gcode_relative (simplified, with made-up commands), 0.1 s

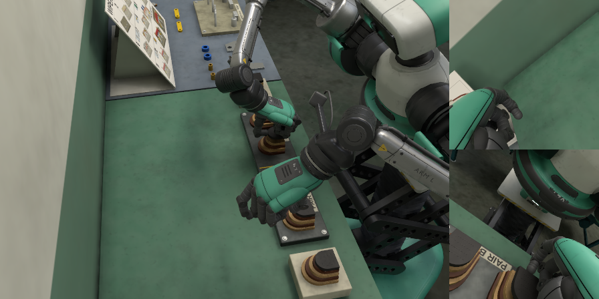R 399 -34 914, -1 -1 -100, -99 12 1, 21, tips 17 21 106, 17 72 107, 6 44 65, -10 43 57, -22 41 52. L 524 260 1030, 1 0 -100, -99 10 -1, 41, tips 14 -9 117, 15 -86 118, 6 -44 74, -10 -40 66, -22 -39 59. Camera 711 658 1624, -18 -68 -71, -96 27 -1

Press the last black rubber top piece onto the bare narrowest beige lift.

T1 G91 G1 X0.0 Y0.0 Z-0.7 A0.0 B0.0 C0.0 S6.4
T2 G91 G1 X0.0 Y0.0 Z0.0 A0.0 B0.0 C0.0 S41.0
